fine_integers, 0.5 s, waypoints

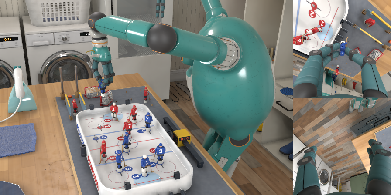R 310 -309 313, 1 0 -100, 0 100 0, 126, tips 0 -75 146, 12 74 147, -12 74 147. L 479 300 163, -3 2 -100, 81 -59 -4, 10, tips 0 14 145, 12 -12 146, -12 -14 146. Base. Camera 152 1571 718, 11 -90 -43, -99 -13 1
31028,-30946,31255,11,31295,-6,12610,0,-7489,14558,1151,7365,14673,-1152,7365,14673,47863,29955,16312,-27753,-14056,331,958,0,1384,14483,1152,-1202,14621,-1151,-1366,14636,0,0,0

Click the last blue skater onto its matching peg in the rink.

30985,-30962,31312,13,31290,-11,12610,0,-7487,14559,1151,7360,14675,-1152,7360,14675,46051,48867,15978,-23274,-20536,390,0,0,511,14154,1152,-553,14402,-1152,-819,14479,-7,8,0
